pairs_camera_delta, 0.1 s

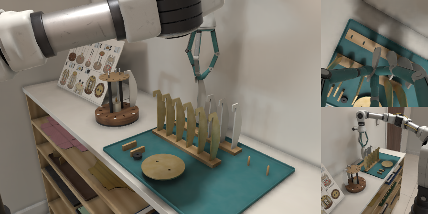R 125 -98 899, 1 92 39, 61 31 -73, 0, tips 0 -9 199, 4 3 199, -4 3 199. Base. Camera 478, -1 -92 -39

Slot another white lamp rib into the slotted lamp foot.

position x=-31 y=-45 z=-2 rotation rx=+0.1 ry=+9.6 rz=+4.2 grip=+3 thumb thumb_x=+0 thumb_y=+12 thumb_z=-4 index index_x=-15 index_y=-9 index_z=-7 middle middle_x=+13 middle_y=-8 middle_z=-7 | base forward=+0 left=+0 turn_left=+0.0
